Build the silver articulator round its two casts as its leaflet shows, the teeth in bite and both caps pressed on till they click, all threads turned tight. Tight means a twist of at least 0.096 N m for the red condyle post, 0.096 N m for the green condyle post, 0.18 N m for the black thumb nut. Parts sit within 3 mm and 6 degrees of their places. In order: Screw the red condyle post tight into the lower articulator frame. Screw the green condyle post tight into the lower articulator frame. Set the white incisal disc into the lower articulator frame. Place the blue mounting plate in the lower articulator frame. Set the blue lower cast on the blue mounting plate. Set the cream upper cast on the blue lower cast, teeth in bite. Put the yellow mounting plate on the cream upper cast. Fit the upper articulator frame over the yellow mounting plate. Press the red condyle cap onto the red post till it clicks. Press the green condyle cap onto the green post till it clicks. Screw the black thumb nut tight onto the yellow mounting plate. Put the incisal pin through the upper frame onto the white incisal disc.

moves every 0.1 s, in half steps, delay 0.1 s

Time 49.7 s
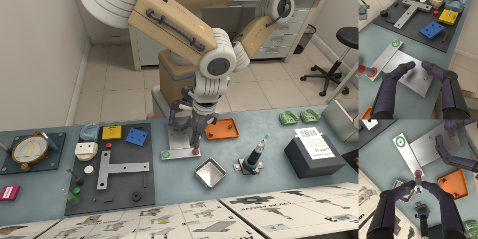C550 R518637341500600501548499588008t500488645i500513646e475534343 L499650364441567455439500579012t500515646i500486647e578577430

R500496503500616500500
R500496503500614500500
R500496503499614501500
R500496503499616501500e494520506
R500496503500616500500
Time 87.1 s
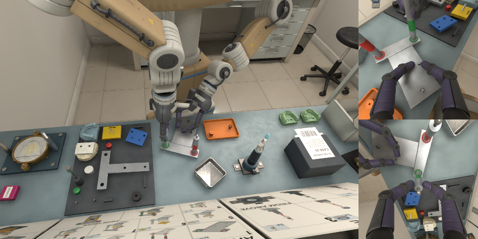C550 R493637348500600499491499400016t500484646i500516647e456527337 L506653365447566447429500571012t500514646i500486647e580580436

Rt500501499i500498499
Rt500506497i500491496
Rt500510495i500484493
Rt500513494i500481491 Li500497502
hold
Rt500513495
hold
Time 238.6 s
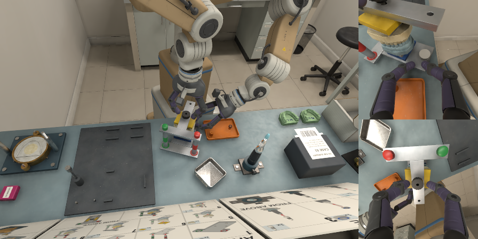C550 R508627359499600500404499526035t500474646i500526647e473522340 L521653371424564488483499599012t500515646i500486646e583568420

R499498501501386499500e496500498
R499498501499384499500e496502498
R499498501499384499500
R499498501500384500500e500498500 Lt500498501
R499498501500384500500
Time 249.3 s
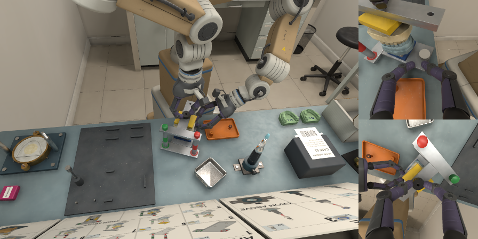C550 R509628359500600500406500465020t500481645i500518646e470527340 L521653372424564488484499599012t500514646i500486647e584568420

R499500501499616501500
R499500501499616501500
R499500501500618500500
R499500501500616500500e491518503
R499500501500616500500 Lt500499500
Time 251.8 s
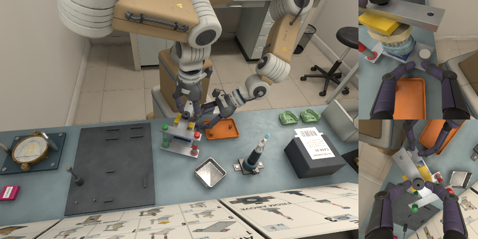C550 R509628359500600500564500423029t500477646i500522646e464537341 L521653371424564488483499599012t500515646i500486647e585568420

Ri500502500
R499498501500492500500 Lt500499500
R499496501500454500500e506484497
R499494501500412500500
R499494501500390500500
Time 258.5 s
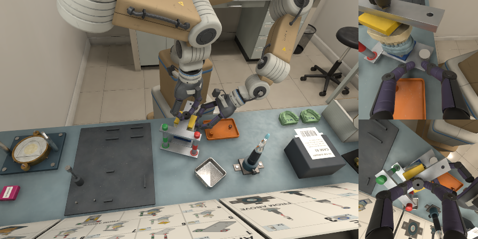C550 R509628359500600500583500555020t500481645i500518646e465535340 L521653372424564488484499599012t500514646i500486647e584568420

R497500503500616500500e499496499
R497500503500616500500e501496499
R499500501500616500500
R499500501500614500500
R497500503500608500500t500510497i500485495
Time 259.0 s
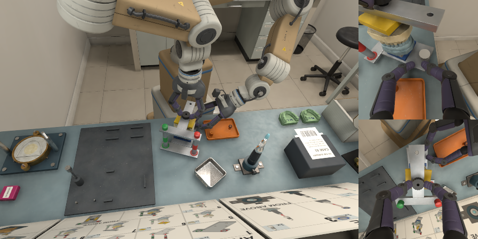C550 R509628359500600500590500456020t500481645i500518646e465535340 L521653372424564488484499599012t500514646i500486647e584568420

R497500503500568500500t500503499i500495499 Lt500500501
R499500501500526500500t500499500i500501500
Rt500497500i500503500 Li500499501
R499500501500500500500t500495500i500504500
Lt500501500
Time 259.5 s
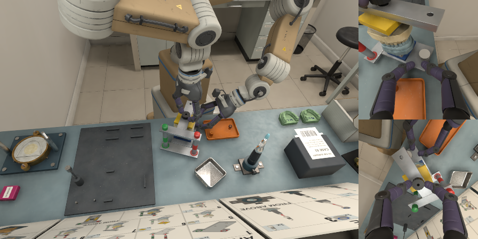C550 R508628359500600500564500424026t500478645i500520646e464538341 L521653372424564488484499599012t500514646i500486647e584568420

Rt500498500i500503500
Rt500499500i500503500
R500496503500492500500
R500494503500454500500e504484496
R500494503500412500500t500499501
R500496503500388500500 Lt500499501
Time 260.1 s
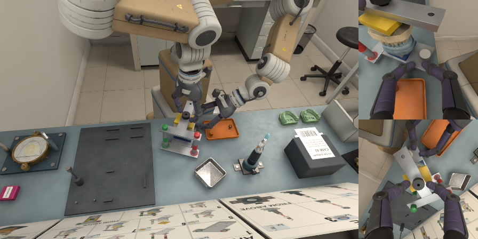C550 R508628359500600500574500432033t500475645i500525647e464537341 L521653371424564487483500599012t500515646i500487647e584568420

R499498501501384499500
R499498501501386499500e509478497
R497496500500384500500
R499496501500386500500 Li500498500
R499498501500382500500e513478499
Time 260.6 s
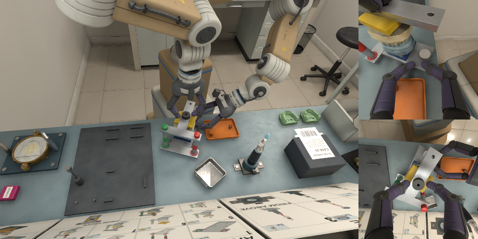C550 R509628359500600500596500527034t500474646i500525647e466532340 L521653371424564488483499599012t500515646i500486647e584568420

R500498503500384500500
R499498501500386500500
R499498501500384500500e514476500
R499498501500382500500
R500498500500384500500
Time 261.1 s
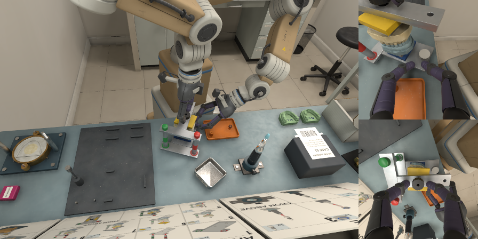C550 R508628359500600500525500597034t500474646i500525647e470526340 L521653372424564488484499599012t500514646i500486646e584568420

R499496501500386500500
R499498501500384500500e507490502
R499498501500384500500
R499498501501384499500e500500500 Li500499501
R499498501500390500500
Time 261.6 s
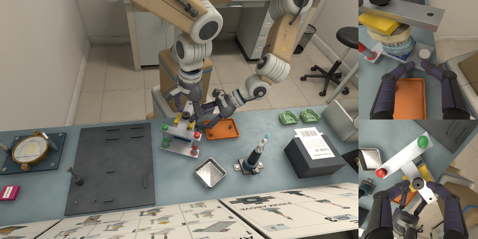C550 R509628359499600500429500571034t500474646i500525647e473522340 L521653372424564488484499599012t500514646i500486646e584568420

R499498501500430500500 Lt500501500
R499498501500472500500
R499498501
hold
hold
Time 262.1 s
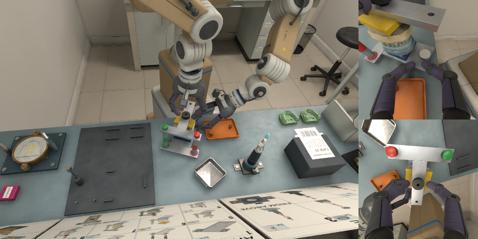C550 R509628359499600500403499525034t500474646i500525647e473522340 L521653371424564487483500599012t500515646i500487646e584568420

Lt500499501
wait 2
Rt500506500i500495500
hold
Rt500506500i500495500
Rt500506500i500495500
Rt500501500i500495500
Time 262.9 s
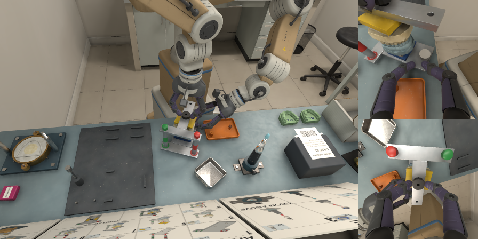C550 R509628359499600500403499526024t500480647i500520647e473522340 L521653371424564488483499599012t500515646i500486647e584568420

Rt500505498i500494498
Rt500513495i500483493
Rt500521491i500473487
R500498503500526500500t500523490i500470485
R500500503500570500500i500469485
R499500501500602500500
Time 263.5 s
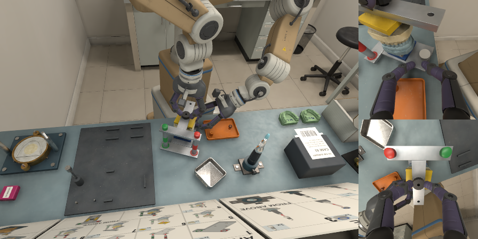C550 R509628359499600500408499538019t500482646i500518646e473522340 L521653371424564488483499599012t500515646i500486647e584568420

R497500503500612500500
R499500501500616500500
R499500501500616500500 Lt500499500
R499500501500616500500 Li500498500
R498500504499614501500
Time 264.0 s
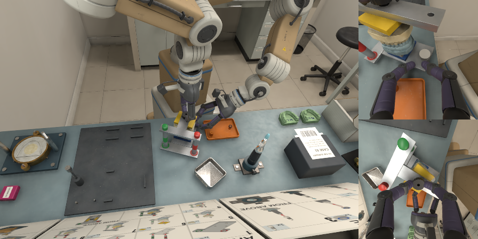C550 R509628359500600501484499599019t500482646i500518646e469529340 L521653371424564488483499599012t500515646i500486647e584568420

R499500501499616501500e494518503
R500500503500616500500
R500500503500616500500
R500498503500618500500e491518503
R499498501500614500500e497502500 Li500499501
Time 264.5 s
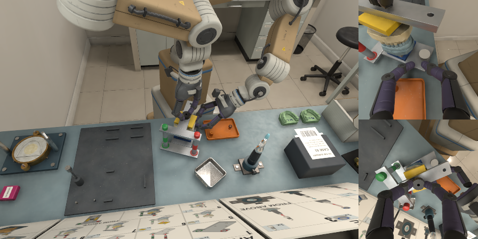C550 R509628359500600500578500563019t500482646i500518646e466534340 L521653372424564488484499599012t500514646i500485646e584568420

R499500501500614500500 Lt500500501
R500500503500616500500e500502500
R499498501500618500500e501496499
R499498501500618500500
R499498501500616500500
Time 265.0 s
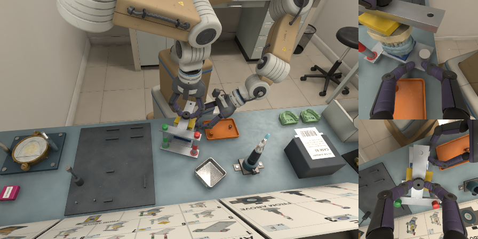C550 R509628359500600500594500465019t500482646i500518646e465535340 L521653371424564488484499599012t500514646i500486647e584568420

R499498501500590500500t500511496i500484494
R499500501500546500500t500499500i500499500
Rt500498500i500502500 Li500499501
Rt500496500i500503500
Rt500494500i500506500
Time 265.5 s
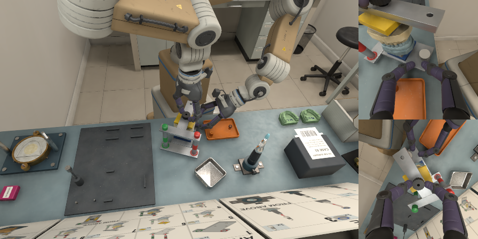C550 R509628359500600500565500424024t500480646i500521647e464538341 L521653371424564488483499599012t500514646i500486647e584568420

Rt500493500i500506500
Rt500496500i500504500
Rt500499500i500501500
R499496501499476499500e506486497
R499494501499434499500
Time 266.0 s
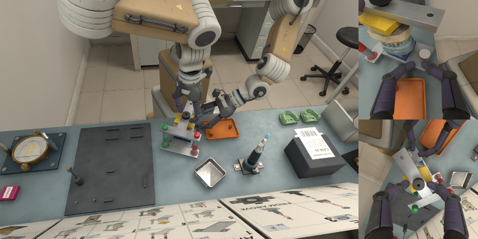C550 R509629359500600500566500425036t500473646i500526647e464538341 L521653371424564488483499599012t500515646i500486647e584568420

R499494501500426500500t500506500i500495500
R500496503500456500500
R499496501500488500500t500506500i500495500
Rt500506500i500495500
Rt500506500i500495500
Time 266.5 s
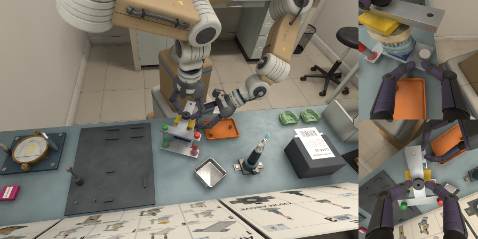C550 R509628359501600500589500455025t500480646i500521647e465535340 L521653371424564488483499599012t500515646i500486647e584568420

Rt500504498i500494498
Rt500511495i500482493
Rt500519491i500472487
R500500500500514500500t500521490i500469485
R499500501500538500500t500522490
R499500501500542500500 Li500498500
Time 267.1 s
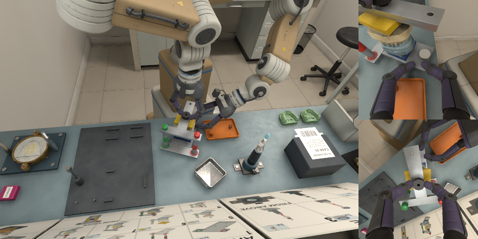C550 R509628359500600500586500448019t500482646i500519646e465535340 L521653371424564488483499599012t500515646i500486647e584568420

R499500501500524500500
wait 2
Rt500516493i500477490
Rt500505498i500492497
Rt500499500i500501500 Lt500501500i500499501
Rt500497500i500503500
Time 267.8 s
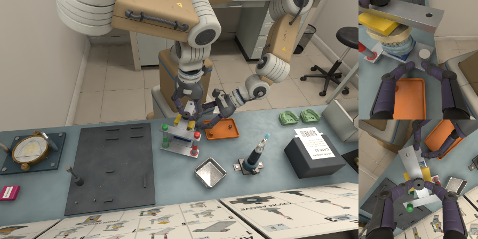C550 R509628359500600500577500436021t500482646i500519646e464536340 L521653372424564488484499599012t500514646i500485646e584568420

Rt500495500i500504500
Rt500493500i500506500 Li500499501
Ri500504500
hold
R500498503500492500500 Lt500499501
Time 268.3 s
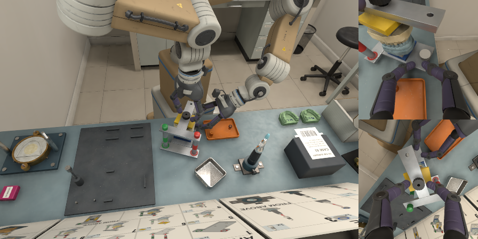C550 R509628359500600500577500436035t500474646i500526646e464536341 L521653371424564487483500599012t500515646i500486646e584568420

R499496501500456500500
R500494500500422500500t500504500i500496500 Li500498501
R500496500500438500500
R500498500500474500500t500504500
R499498501t500504500i500496500
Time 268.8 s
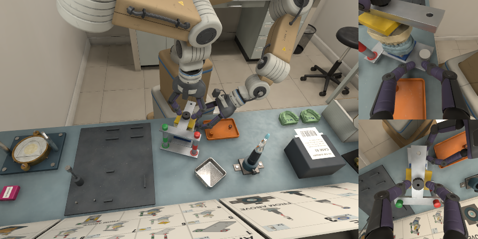C550 R509628359500600500596500471029t500477646i500523646e465535340 L521653371424564488483499599012t500515646i500486647e584568420

Rt500504500i500496500
Rt500504500i500496500
Rt500501500i500499500
Rt500508497i500488496
Rt500516493i500477490
Rt500521490i500470485
R499498501500504500500t500518492i500474488
R499498501500526500500t500512496i500483494
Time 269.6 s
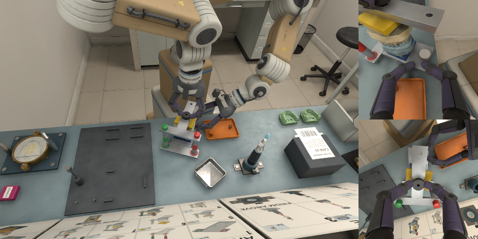C550 R509628359500600501596500471020t500481645i500518646e465535340 L521653371424564488483499599012t500515646i500486647e584568420

R499500501500544500500t500508498i500487496e500502500
R497500500500536500500
Rt500510497i500485495
Rt500512495i500482493
Rt500514494i500479491
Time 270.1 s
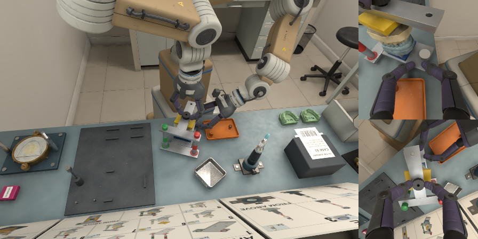C550 R509628359500600501587500450020t500482645i500519646e465535340 L521653371424564488483499599012t500515646i500486647e584568420

Rt500512496i500483494
Rt500504499i500494498
Rt500498500i500501500
Rt500496500i500503500
Rt500495500i500504500
hold
Rt500497500
Ri500502500
hold
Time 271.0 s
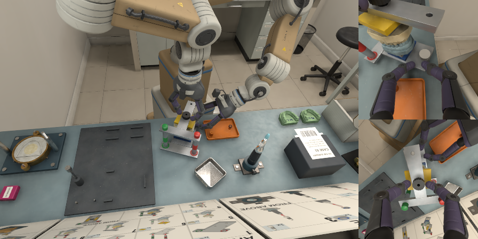C550 R509628359500600501587500450032t500475646i500524646e465535340 L521653371424564488483499599012t500515646i500486647e584568420

R500496500t500499500
Rt500504501i500496501
R500496500i500496501
R499496501t500504500
Rt500506500i500495500
Rt500506500i500494500 Li500498500
Rt500501500i500494500
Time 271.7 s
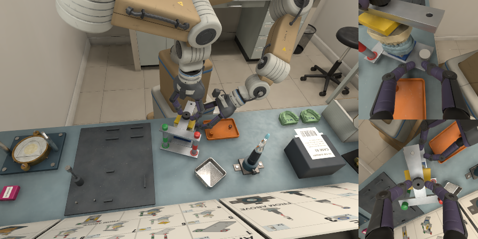C550 R509628359500600501587500450023t500480647i500520647e465535340 L521653371424564488483499599012t500515646i500486647e584568420

Rt500505498i500492497
Rt500511495i500484493
Rt500516493i500479490
R499498501497494500500 Li500499501
R499498501499490499500t500515494i500479491
R499496501500492500500
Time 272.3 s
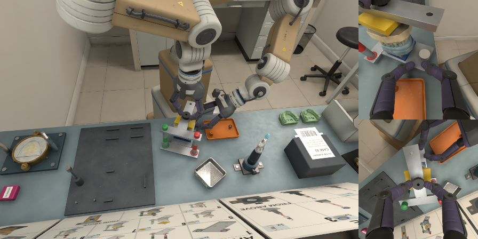C550 R509628359500600500588500452020t500481646i500518646e465535340 L521653372424564488484499599012t500514646i500485646e584568420

Li500499501
hold
R499498501 Li500499501
hold
R499498501500504500500
R499498501500506500500
R499496501500506500500
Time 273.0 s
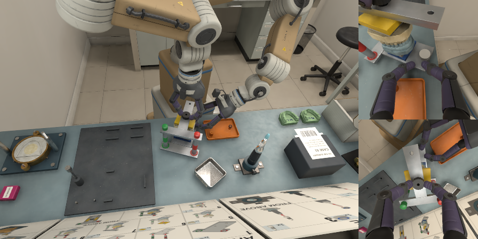C550 R509628359500600500589500454020t500481646i500518646e465535340 L521653371424564488483499599012t500515646i500486647e584568420

hold
Li500499500
R499498501
Rt500511496i500484494
Rt500504499i500494499
